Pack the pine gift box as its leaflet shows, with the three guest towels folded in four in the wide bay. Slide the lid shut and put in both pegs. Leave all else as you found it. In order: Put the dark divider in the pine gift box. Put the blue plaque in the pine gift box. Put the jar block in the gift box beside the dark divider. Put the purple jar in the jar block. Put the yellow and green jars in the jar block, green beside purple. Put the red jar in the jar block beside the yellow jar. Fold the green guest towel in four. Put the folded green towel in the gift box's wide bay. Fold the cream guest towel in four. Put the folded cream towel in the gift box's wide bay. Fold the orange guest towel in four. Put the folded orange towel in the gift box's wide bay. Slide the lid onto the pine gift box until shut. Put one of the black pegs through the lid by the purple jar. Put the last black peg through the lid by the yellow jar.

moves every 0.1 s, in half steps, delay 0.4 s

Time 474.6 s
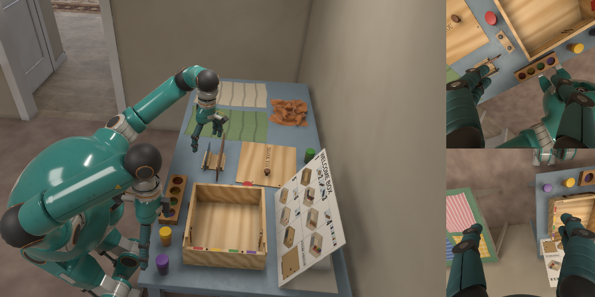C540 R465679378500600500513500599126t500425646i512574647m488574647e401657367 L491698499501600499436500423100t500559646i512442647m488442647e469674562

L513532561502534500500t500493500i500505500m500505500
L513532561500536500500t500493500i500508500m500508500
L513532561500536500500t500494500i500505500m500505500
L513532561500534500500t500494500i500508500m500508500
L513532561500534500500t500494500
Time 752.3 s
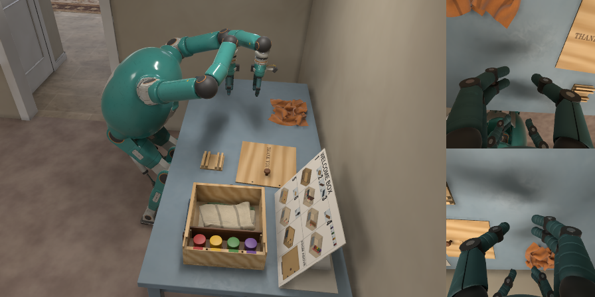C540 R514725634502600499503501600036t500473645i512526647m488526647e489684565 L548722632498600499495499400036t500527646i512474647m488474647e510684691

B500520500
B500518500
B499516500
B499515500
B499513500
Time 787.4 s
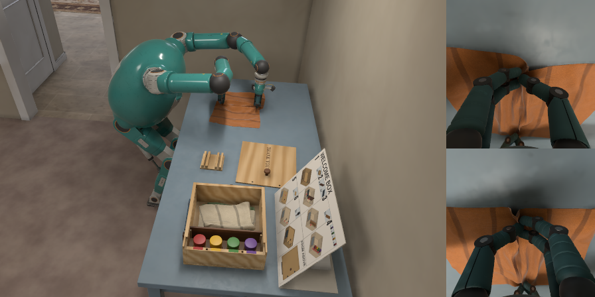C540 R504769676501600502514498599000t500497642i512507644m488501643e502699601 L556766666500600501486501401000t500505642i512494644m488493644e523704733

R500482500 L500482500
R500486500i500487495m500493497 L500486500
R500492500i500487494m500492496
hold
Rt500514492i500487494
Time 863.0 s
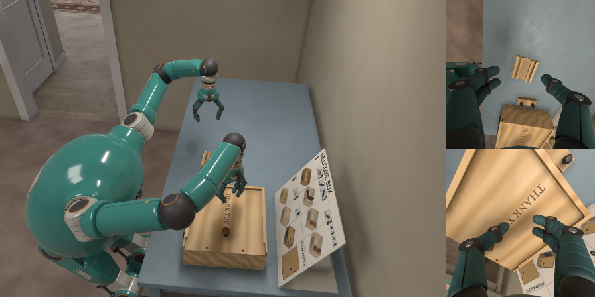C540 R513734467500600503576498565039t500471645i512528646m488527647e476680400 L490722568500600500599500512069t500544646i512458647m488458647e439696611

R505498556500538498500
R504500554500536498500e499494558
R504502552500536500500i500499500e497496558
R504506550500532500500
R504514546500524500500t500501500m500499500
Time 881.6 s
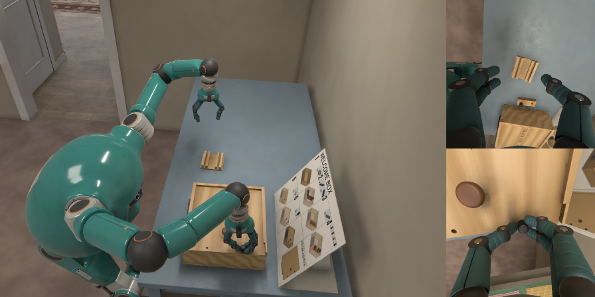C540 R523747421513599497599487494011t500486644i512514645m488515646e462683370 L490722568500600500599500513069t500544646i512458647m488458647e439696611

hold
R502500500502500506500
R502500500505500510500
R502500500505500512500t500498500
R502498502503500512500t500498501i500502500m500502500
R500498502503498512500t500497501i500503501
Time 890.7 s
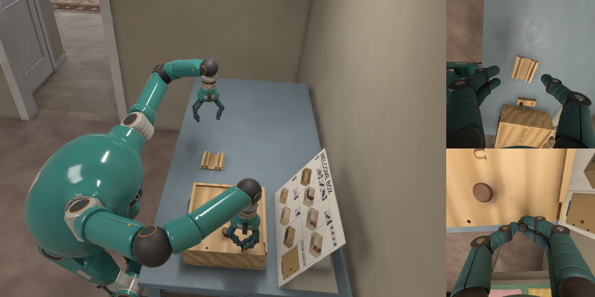C540 R523741421500600501600500494004t500489645i512511646m488510646e464682373 L490722568500600500599500513069t500544646i512458647m488458647e439696611

R500510500
R500512500
R498510500
R498508500
hold
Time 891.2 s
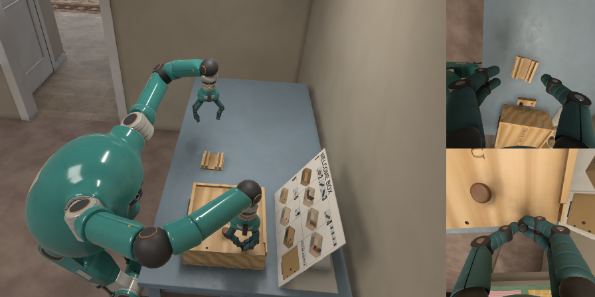C540 R523743421500600501600500494004t500489644i512511646m488510646e464683373 L490722568500600500599500513069t500544646i512458647m488458647e439696611

hold
hold
R498504500
R498508500
R500510500
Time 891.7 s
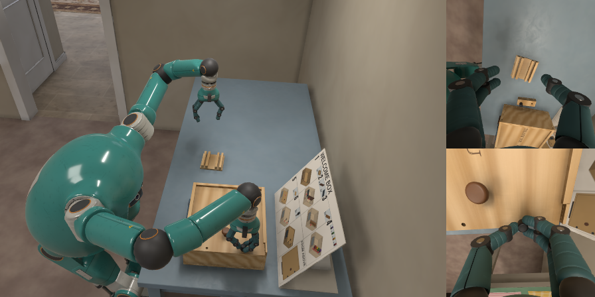C540 R523745421500600501600500494004t500489644i512511646m488510646e465684373 L490722568500600500599500513069t500544646i512458647m488458647e439696611

R500512500
R498510500
R498508500e502498504
R498510500e500496504
R500514500
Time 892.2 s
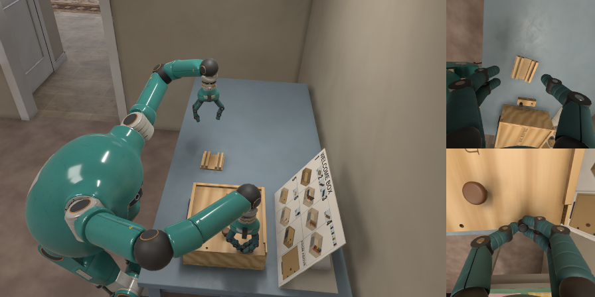C540 R523747421500600501600500494004t500489644i512511646m488510646e465684373 L490722568500600500599500513069t500544646i512458647m488458647e439696611

R500516500
R500520500
R500522500
R500524500t500530481i500476488
hold
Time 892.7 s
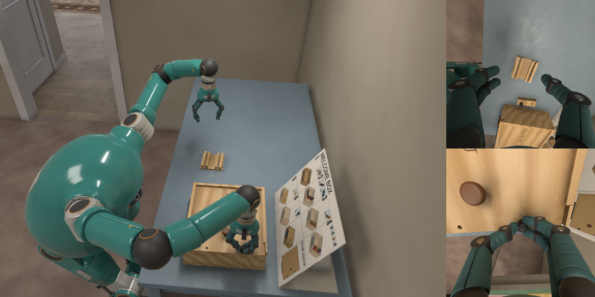C540 R523747421501600501600499494004t500489644i512510645m488510646e465684373 L490721568500600500599500513069t500544646i512458647m488458647e439696611

hold
R500524500
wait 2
R500518500
R500512500
R500508500
R500504502t500523487i500481491m500481491
Rt500508497i500493498m500493498
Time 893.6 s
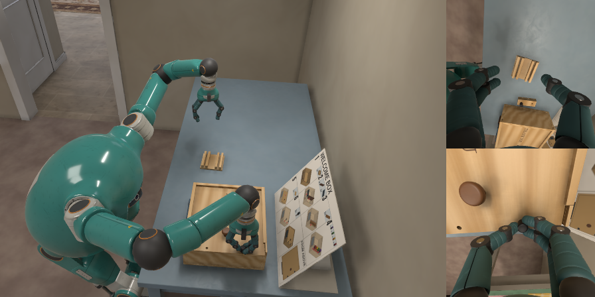C540 R523748421501600501600499494004t500489644i512510645m488510646e464684373 L490721568500600500599500513069t500544646i512458647m488458647e439696611

R500504502500500502500t500499500i500501500m500501500
Rt500498500i500502500m500502500
Rt500497500i500503500m500503500
Rt500496500i500504500m500504500
R500502500t500492500i500508500m500508500
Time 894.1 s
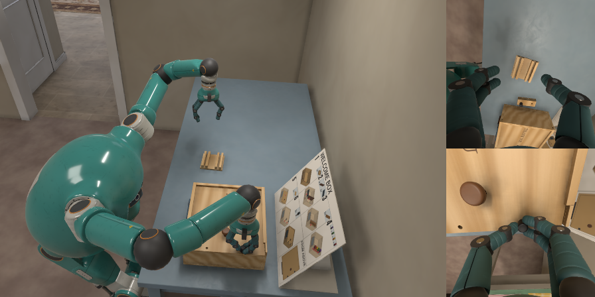C540 R523747421500600501600500494005t500489644i512511646m488511646e465684373 L490722568500600500599500513069t500544646i512458647m488458647e439696611

Rt500491500i500509500m500509500
Rt500491501i500509501m500510501
Rt500493501i500507501
Ri500505501m500506501
Rt500502499i500499500m500499500
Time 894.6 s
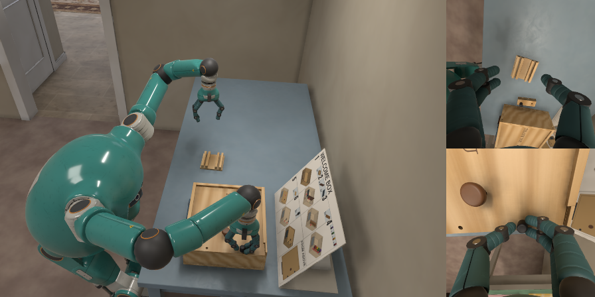C540 R523748421499600501600501494017t500482645i512517646m488516646e465684373 L490721568500600500599500513069t500544646i512458647m488458647e439696611

Rt500511497i500492498m500492498
Rt500520493i500485496m500485496
Rt500522491i500483494m500482494
R500498500t500493503i500505502m500505502
R500486500t500486505i500510503m500509503
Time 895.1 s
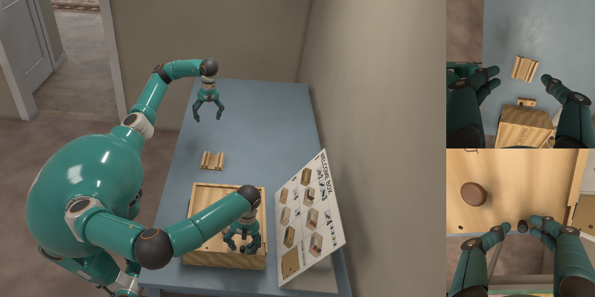C540 R523748421500600501600501494030t500476645i512523646m488523646e465684373 L490722568500600500599500513069t500544646i512458647m488458647e439696611

R500472500t500483505i500512503m500512503
R500460502t500492502i500506501m500506501
R498454504t500498500
R495458514
R492468529t500502500i500499500
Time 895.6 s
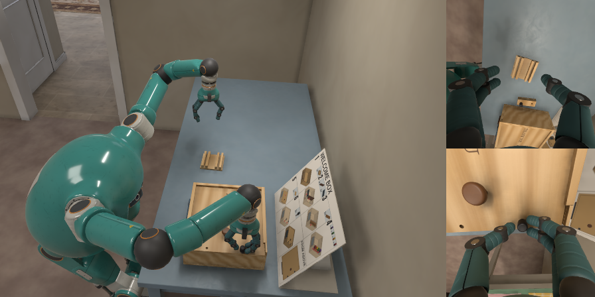C540 R523746421499600501600501494023t500480645i512520646m488519646e465684373 L490722568500600500599500513069t500544646i512458647m488458647e439696611

R486482549t500501500e508480525
R481492568
R478498578
R476500580
R476498580500500500500
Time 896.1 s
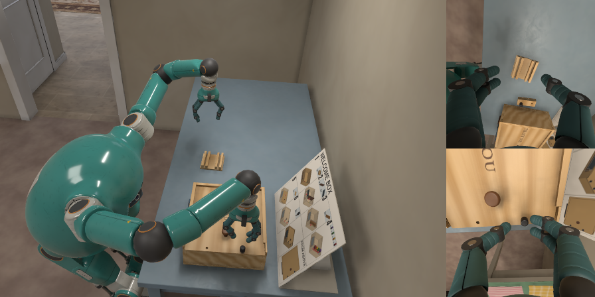C540 R521736425499600501600501494031t500475646i512523647m488523647e464680376 L490721568500600500599500513069t500544646i512458647m488458647e439696611

R478498580e516484551
R479498582500500500500e515482555
R476500580
R476500580
R478500580500500500500
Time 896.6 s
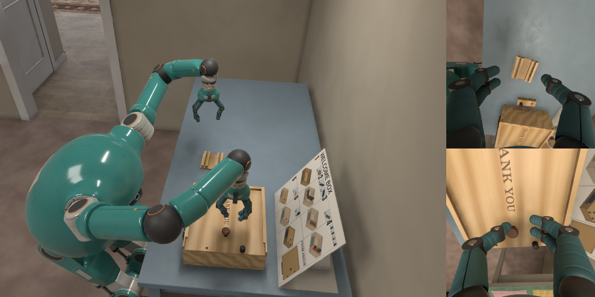C540 R515735447499600501600501494030t500476646i512523647m488523647e469677386 L490722568500600500599500513069t500544646i512458647m488458647e439696611

R478498580
R477498582e507490564
R476500580e503490566
R478502578e503496566
R482508572
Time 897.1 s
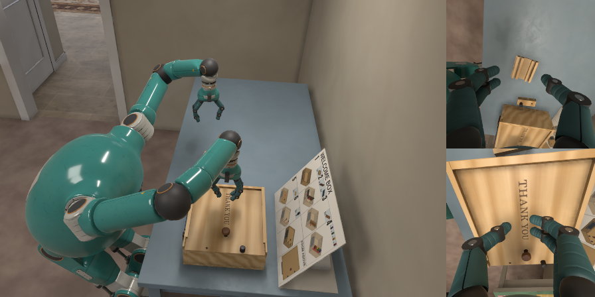C540 R509735469499600500600501494030t500476646i512523647m488523647e473674401 L490722568500600500599500513069t500544646i512458647m488458647e439696611

R485514567
R489522563
R491528559
R492532553
R494534547500500498500e502514544
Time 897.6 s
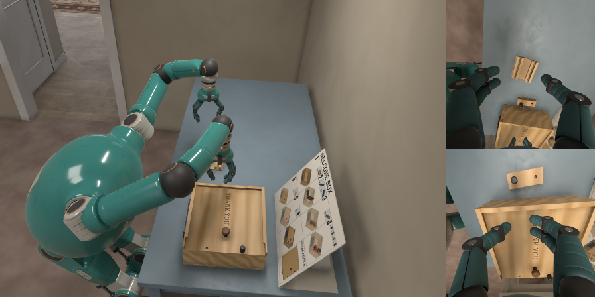C540 R503736490499600500600501494030t500476646i512523647m488523647e475672419 L490722568500600500599500513069t500544646i512458647m488458647e439696611

R497534534e501512534
R498532520e504514520
R499534510e505514510
R500536506
R500538502
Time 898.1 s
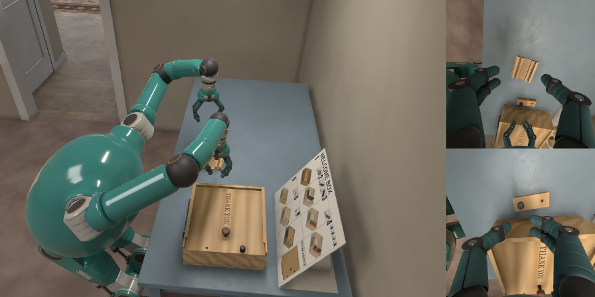C540 R501744505499600500600501494030t500476646i512523647m488523647e476677433 L490721568500600500599500513069t500544646i512458647m488458647e439696611

R500538500
R500534500
R500528500
R500516500
hold
